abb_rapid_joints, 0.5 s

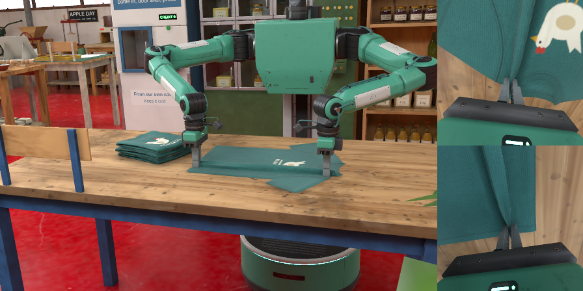R joints 87 39 -105 86 -92 73 -42, 652 -243 15, 1 -1 -100, 100 0 1, 6. L joints 78 35 -92 85 81 -80 -41, 653 192 14, 0 -1 -100, -100 2 0, 5. Torso joints 596. Base. Camera 2071 340 532, -90 -32 -29, -32 95 -5
T_ROB_R: MoveAbsJ [87.3,39.1,-105.4,85.9,-91.6,72.5,-42.4], vmax, fine, tool0;
T_ROB_R: g_MoveTo 5.6;
T_ROB_L: MoveAbsJ [78.5,34.9,-91.8,84.5,81.5,-80.4,-40.7], vmax, fine, tool0;
T_ROB_L: g_MoveTo 5.0;
Set_torso [595.8];
Set_base [0.0,0.0,0.0];

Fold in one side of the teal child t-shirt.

T_ROB_R: MoveAbsJ [87.0,39.0,-105.5,85.6,-91.6,72.4,-42.5], vmax, fine, tool0;
T_ROB_R: g_MoveTo 6.9;
T_ROB_L: MoveAbsJ [78.3,34.7,-91.9,84.2,81.3,-80.6,-40.7], vmax, fine, tool0;
T_ROB_L: g_MoveTo 1.3;
Set_base [0.0,-0.1,0.0];
